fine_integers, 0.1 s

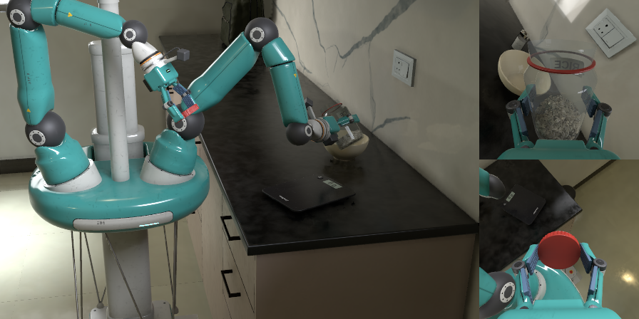R 283 173 276, 31 50 -81, 82 -57 -4, 70. L 90 677 141, -58 80 -17, 52 52 68, 79. Camera 1849 2 770, -91 18 -37, 19 98 0
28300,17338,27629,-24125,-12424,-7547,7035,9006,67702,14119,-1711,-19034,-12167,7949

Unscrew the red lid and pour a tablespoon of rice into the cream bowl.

28323,17343,27623,-24138,-12424,-7543,6116,8194,72836,14011,-2444,-18550,-13464,7283
